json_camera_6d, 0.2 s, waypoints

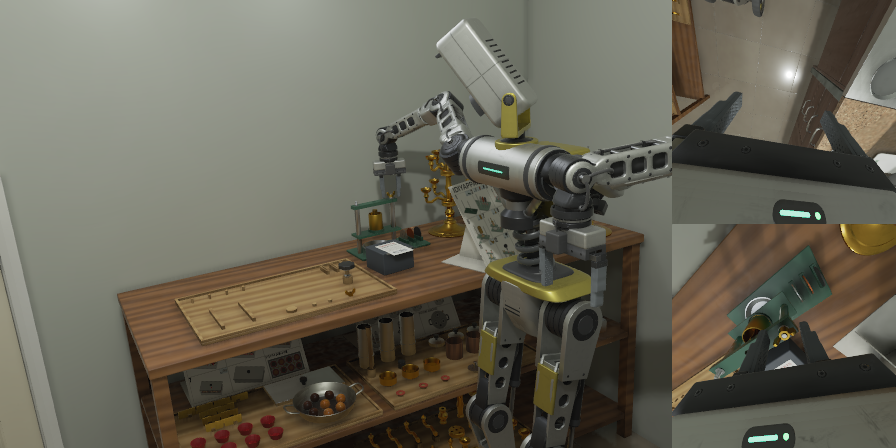R 196 -109 2350, 9 96 28, 100 -10 2, 43. L 418 115 1176, 9 96 28, 42 22 -88, 110. Base. Camera 774, -9 -96 -28
{"right": {"position": [0.196, -0.109, 2.350], "rotation": [-0.042, -0.279, 0.959, 0.995, -0.097, 0.016], "gripper": 0.043}, "left": {"position": [0.418, 0.115, 1.176], "rotation": [0.904, -0.193, 0.381, 0.419, 0.219, -0.882], "gripper": 0.110}, "base": [0.000, 0.000, 0.000]}

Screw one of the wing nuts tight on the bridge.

{"right": {"position": [0.196, -0.109, 2.350], "rotation": [-0.512, -0.200, 0.835, 0.854, -0.218, 0.472], "gripper": 0.043}, "left": {"position": [0.418, 0.115, 1.176], "rotation": [0.904, -0.193, 0.381, 0.418, 0.219, -0.882], "gripper": 0.110}, "base": [0.000, 0.000, 0.000]}
